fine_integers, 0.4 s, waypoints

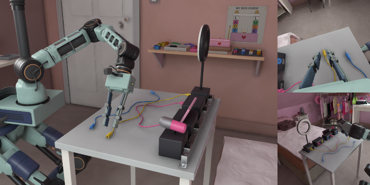R 475 -172 54, -9 -56 -82, -99 16 0, 28. Base. Camera 799 -1041 488, -23 92 -33, 97 24 0
47479,-17226,5422,17065,-20072,5362,2805,0,0,0

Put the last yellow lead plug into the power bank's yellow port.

47494,-17851,2680,16941,-20059,5297,2809,19,1,-3
